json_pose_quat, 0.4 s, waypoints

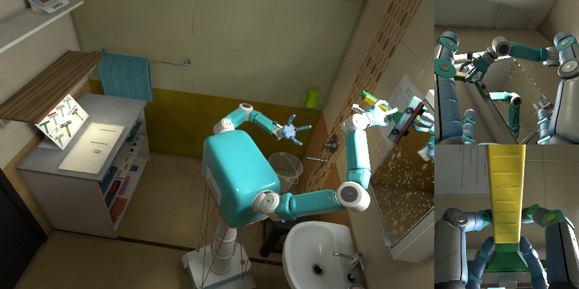R 563 -207 902, 99 14 2, 8 -70 71, 38, tips 0 -25 121, 26 0 122, 0 26 122, -26 0 121. L 335 27 664, -11 -70 70, -99 6 -9, 126, tips 0 73 123, 73 0 123, 0 -73 123, -73 0 123. Base. Camera -512 -802 1541, 32 66 -68, 92 -37 7
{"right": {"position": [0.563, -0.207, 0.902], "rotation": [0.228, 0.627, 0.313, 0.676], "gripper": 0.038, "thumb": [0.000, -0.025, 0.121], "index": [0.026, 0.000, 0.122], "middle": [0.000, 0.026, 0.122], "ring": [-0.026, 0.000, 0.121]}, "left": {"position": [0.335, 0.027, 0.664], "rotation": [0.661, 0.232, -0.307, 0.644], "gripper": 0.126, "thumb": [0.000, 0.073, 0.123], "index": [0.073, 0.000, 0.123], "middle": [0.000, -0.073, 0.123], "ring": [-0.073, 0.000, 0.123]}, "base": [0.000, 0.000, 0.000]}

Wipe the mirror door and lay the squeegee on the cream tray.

{"right": {"position": [0.556, -0.201, 0.903], "rotation": [0.226, 0.625, 0.315, 0.678], "gripper": 0.023, "thumb": [0.000, 0.004, 0.104], "index": [-0.012, -0.006, 0.097], "middle": [-0.003, -0.012, 0.094], "ring": [0.014, -0.005, 0.089]}, "left": {"position": [0.336, 0.026, 0.664], "thumb": [0.000, 0.072, 0.123]}}
